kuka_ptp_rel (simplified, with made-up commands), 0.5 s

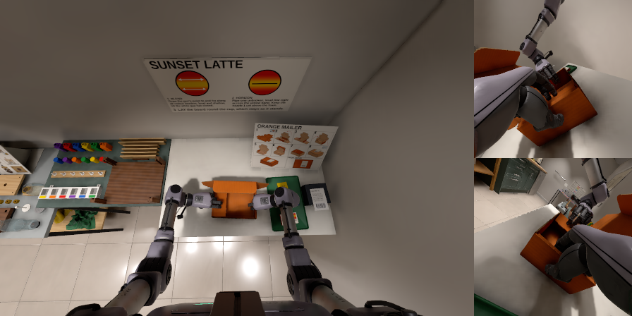R joints -6 -3 81 47 -82 -105, 291 -103 39, 1 21 -98, -7 98 21, 6, tips 16 36 124, 21 58 125, 5 57 124, -12 43 55, -28 41 51. L joints -1 7 70 74 -86 -111, 300 114 62, -2 -50 -87, 4 87 -50, 40, tips 15 -21 124, 23 -75 125, 5 -75 125, -11 -40 65, -27 -38 58. Torso joints 739. Base. Camera 216 -1 976, 36 -1 -93, -2 -100 0

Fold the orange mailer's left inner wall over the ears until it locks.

R: GRIP(0.5)
L: PTP_REL {A1 -1.76, A2 -2.43, A3 4.77, A4 -9.64, A5 1.88, A6 3.79}
L: GRIP(16.9)
L: SET_thumb({thumb_x -0.2, thumb_y -2.6, thumb_z -0.8})
L: SET_index({index_x -0.2, index_y 5.5, index_z -0.8})
L: SET_middle({middle_x 0.0, middle_y 4.0, middle_z 0.4})
L: SET_ring({ring_x 0.0, ring_y -0.1, ring_z -1.0})
L: SET_little({little_x 0.0, little_y -1.0, little_z -0.9})
